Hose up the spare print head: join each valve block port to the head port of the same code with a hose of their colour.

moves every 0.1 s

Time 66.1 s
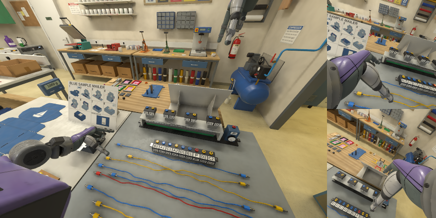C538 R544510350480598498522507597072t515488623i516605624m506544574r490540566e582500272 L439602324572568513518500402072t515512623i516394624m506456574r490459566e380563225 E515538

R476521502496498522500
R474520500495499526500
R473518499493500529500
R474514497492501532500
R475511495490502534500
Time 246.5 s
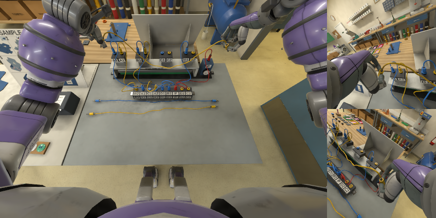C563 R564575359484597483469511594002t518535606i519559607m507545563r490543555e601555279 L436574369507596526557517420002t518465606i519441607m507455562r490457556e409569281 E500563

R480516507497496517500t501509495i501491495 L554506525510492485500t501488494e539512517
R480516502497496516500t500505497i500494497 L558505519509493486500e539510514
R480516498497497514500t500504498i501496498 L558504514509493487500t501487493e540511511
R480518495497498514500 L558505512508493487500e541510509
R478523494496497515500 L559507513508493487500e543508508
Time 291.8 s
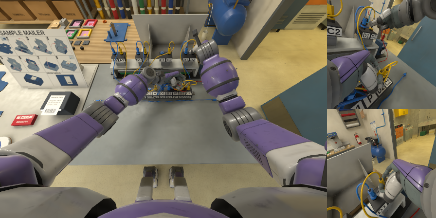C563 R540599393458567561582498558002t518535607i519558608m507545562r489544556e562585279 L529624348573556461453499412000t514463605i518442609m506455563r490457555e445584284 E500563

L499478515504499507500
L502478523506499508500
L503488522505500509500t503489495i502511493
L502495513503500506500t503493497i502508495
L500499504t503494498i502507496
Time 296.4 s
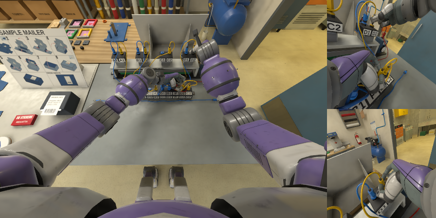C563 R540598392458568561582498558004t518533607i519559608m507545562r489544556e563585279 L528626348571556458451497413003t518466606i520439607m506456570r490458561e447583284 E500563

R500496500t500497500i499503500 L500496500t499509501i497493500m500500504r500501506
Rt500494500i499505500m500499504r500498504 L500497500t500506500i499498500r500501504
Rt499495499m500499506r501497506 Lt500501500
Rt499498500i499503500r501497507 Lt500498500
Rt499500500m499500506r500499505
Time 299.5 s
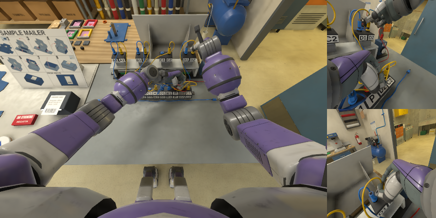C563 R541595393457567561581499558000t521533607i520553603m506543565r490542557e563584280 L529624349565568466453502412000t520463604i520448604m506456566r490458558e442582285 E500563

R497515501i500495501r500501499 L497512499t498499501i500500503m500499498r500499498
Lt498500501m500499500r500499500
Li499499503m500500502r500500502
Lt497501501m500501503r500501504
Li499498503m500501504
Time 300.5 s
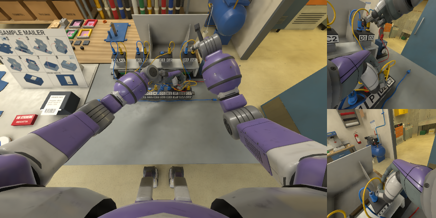C563 R541594393458568560582500558001t520533607i519554605m506544563r490543556e562584281 L529623349565568466453502412000t520464604i520448604m506457571r490460563e442582285 E500563

R499497501t499507495i501496499 Lm500500501
Rt499503498i500499500
R500503501i500499501m500500502r500500501e503498500
R500507502t499501500m500499503r500499503 Lm500500501r500500501
R500510502i500499500m500499504
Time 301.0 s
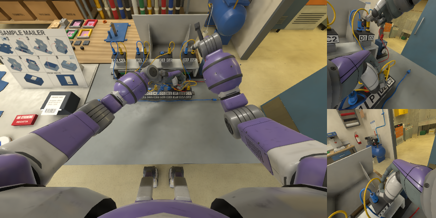C563 R541594393458568560582500558000t518535606i519554607m506545564r490543557e563583281 L529624349565568466453502412000t520464605i520448604m506457572r490460564e442582285 E500563

R499511502i500499500m500499503r500499503
R499515502t500501500m500500503r500499503 Li499498503
R499517502t499500501i500499501m500500503r500499503
R498517502m500500503
R497518503i500500501m500500503r500500502
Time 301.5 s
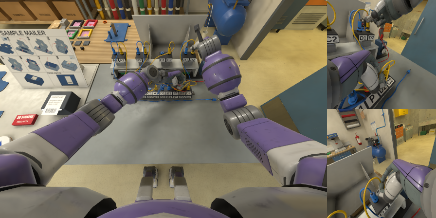C563 R540594394457567561581499558000t519535605i519554606m506544569r490541562e563584281 L529624349565568466453502412000t520464605i520447605m506457573r490460565e443582286 E500563

R499519503
R500519503m500500502r500500502
R501519502t499502501i500497501m500500501r500500501
R500519500t499504500i500495500m500500498r500500498
R498519500t498505499i500495499m500500497
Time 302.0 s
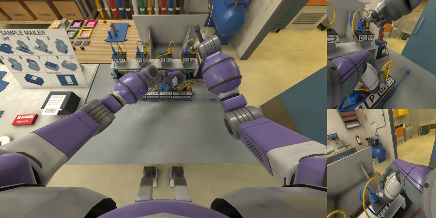C563 R541595394457567561581499558000t520535605i520554605m506544571r490541563e563584281 L529624349565568466453502412000t520464605i520447605m506457573r490460565e443582285 E500563

R497519500m500500497r500500497
R496515502t498504499i500496500m500500497r500500497
R497515503t498504500m500500497
Rm500500497r500501497
Rm500500497
Rr500501498
hold
R498514502t499503500i500497500m500501499 L497511499i499498503
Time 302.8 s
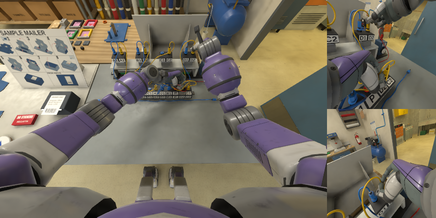C563 R541595393457567561582499558000t520535605i519554605m506544564r490542557e563584281 L529624349565568466453502412000t520464605i520448605m506457573r490460565e442582285 E500563

R499509501499500500500t500501500i500499500m500501500 L499507499499500500500t498503501i499495503
R500502498t500499500i500501500m500500501r500500501 L498501500500500500500t498506502i498490504m500500501r500500501
R505493492t500498500 L490491502501500501500t498509502i498486503m500500502
R510483485500499499500t500497500i500502500 L478481503501500502500i498487502r500500501
R515478478499498496500t499494501i499508501m500499503r500499503e523499490 L466474500501500503500t499504500
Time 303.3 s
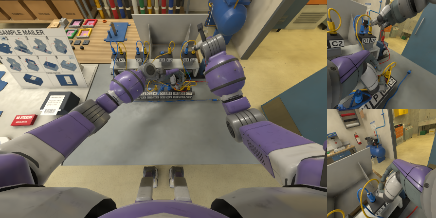C563 R543591389457568560581499558001t520534605i519555605m506544565r490542557e566585277 L524619349564569467453502412011t518472607i518435608m506457574r490460566e437582284 E500563

R518481473497497494500t498493501i498511501m500500506r500499505 L455474496501499506500i500498500
R517487472495496493500t498495501i498509501m500500506r500499506 L449477492501498508500e451486492
R516491474494496492500i499505501m500500506r500499505 L447480488501498509500
R517494475494495491500m500500504r500499504 L443483486501498510500
R516497475494495490500i500501501 L444485484501498510500
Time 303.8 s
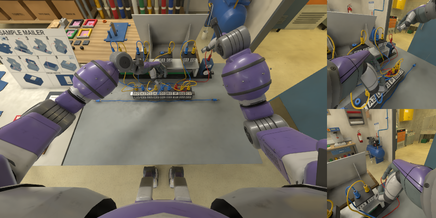C563 R552584374464577552576493564013t518527606i517567607m506543573r490540565e579583272 L497607345554579472456498410013t517473607i518433608m506457575r490460566e412574279 E500563

R514500476493495489500 L445488483501497511500
R514502477493495489500m500500501 L444489483502497512500
R514505478492494488500 L443491484502497514500
R514506479491493486500 L442493486502497516500
R514509480490492483500 L442497489503496519500
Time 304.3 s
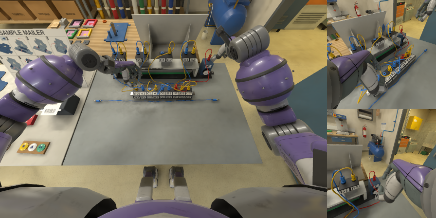C563 R561585361478590538567486573013t518527606i517567608m506543574r490540566e589580267 L465601337535591479463493407013t517473607i518433608m506457575r490460566e391563267 E500563

R513513481489491482500e519487495 L443500492503495520500
R512516483488490480500 L445503495504494522500
R511517485488490480500 L450505498504494523500
R510520487487490479500 L454508501504494524500
R509521490487490479500 L459510504504495523500
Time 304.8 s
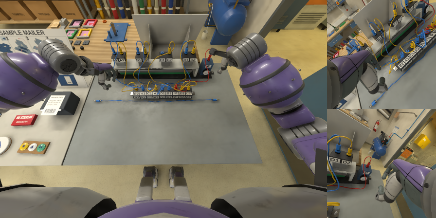C563 R568594352509598516546482587013t518527606i517567608m506543574r490540566e597574265 L435603335497599489478488403013t517473607i518433608m506457575r490460566e383553260 E500563

R508522492487490479500 L462512506504495523500
R507524493488490479500 L464514507504494524500
R506526492488490479500 L466517506504494524500e505506505
R506528491488490479500 L466519505505494523500e505508504
R505532489488490480500 L467523503505494523500e507512503
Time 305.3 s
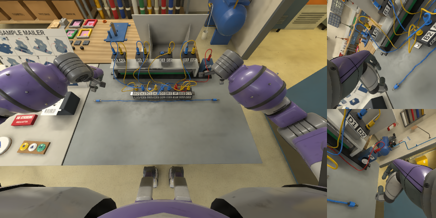C563 R573606346546589499522490597013t518527606i517567608m506544574r490540566e596573267 L414610339457590494494491401013t517473607i518433608m506457575r490460566e384555261 E500563

R505538486488491480500 L468530500504494523500
R505543483490492482500 L472535495504495520500
R504546480491493486500 L478540490503496516500
R503539481494496492500e498508492 L486536487502498511500
R501528486498498497500 L494528488
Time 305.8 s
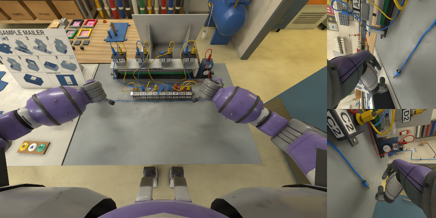C563 R577627337569572492508503600013t518527606i517567608m506544574r490540566e594578264 L399627336431572495504497400013t517473607i518433608m506457575r490460566e388564260 E500563

R501515493500499499500 L499516493
hold
R500501500 L500501500
hold
hold
L500500500500500501500
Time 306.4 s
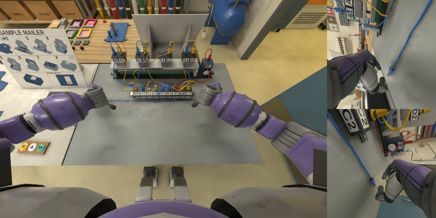C563 R577631335570571493507503600013t518527606i517567608m506544574r490540566e594579263 L399631334430571495504497400013t517473607i518433608m506457575r490460566e389566259 E500563

hold
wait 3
R500499500
hold
hold
hold
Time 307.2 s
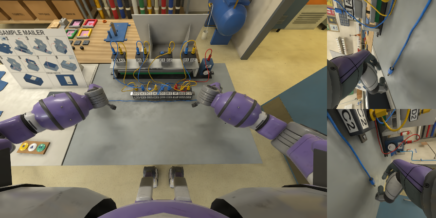C563 R577631335570571493507503600013t518527606i517567608m506544574r490540566e594578263 L399631334429571495504497400013t517473607i518433608m506457575r490460566e389566259 E500563

R501509501500498500500 L502509501500503499500
R502517501500496499500 L503517503500505499500
R501520501 L503519502500505500500
R501516501500498500500 L502516501500503500500
R500512500 L501512500
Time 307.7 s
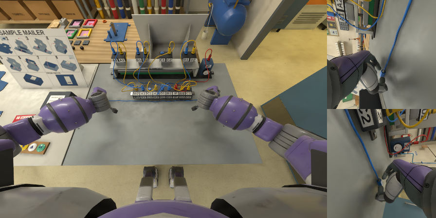C563 R578638336571570496503503600013t518527606i517567608m506544574r490540566e593580262 L400639335430571499498497400013t517473607i518433608m506457575r490460566e391568258 E500563

R500508499 L500508500
R500504499 L500504500
R500503499499500500500
hold
Ri500500501 Li500500501
Rt500502501i500498501 Lt501497500i500502501
Rt500504501i500496501 Lt501495500i500504501
hold
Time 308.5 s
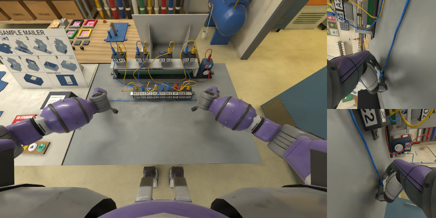C563 R577639336571570496503503600011t517529606i517567607m506544574r490540566e592581262 L400639336430571500498498400011t517471607i517434607m506457575r490460566e391569259 E500563

R500503499t500503500i500495500 Li500505501
Rt500502500i500495500 Lt500498500i500505500
Rt500502500
Rt500502500i500495501 Lt500498500i501505500
Rt500502500 Lt500498500
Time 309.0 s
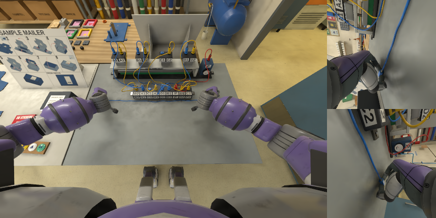C563 R577639336571570496503503600006t517532607i518563607m506544574r490540566e592581262 L400639336430571500498498400005t517468607i518438608m506457575r490460566e391569259 E500563

Rt501502500i501495501 Lt500498500i500505500
Rt500499500i500499500 Lt500501499i500502499
Rt501502498i501496498m500500499r500500499 Lt501496497i501506497m500500497r500500498
Rt501507495i502492495m500500497r500500497 Lt502491495i502510495r500500497
Rt501511494i502488494 Lt502489494i502510495m500500497
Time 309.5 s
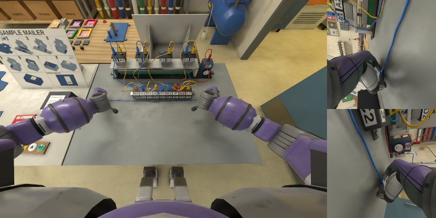C563 R578639336571570496503503600003t518534606i518560607m506544573r490540565e592581262 L400639336430571500498497400003t517466606i518440607m507457572r490460564e391569259 E500563

Rt501510495i502489495m500500497r500500497 Lt502489494i502511495m500500497r500500497
Rt501511495m500500497r500500497 Lm500500497r500500497
Rm500500497 Lt501489495m500500497
Ri502489496m500500497r500500497 Lm500500497r500499497
R500501498i502489495m500500497r500501497 L501501498
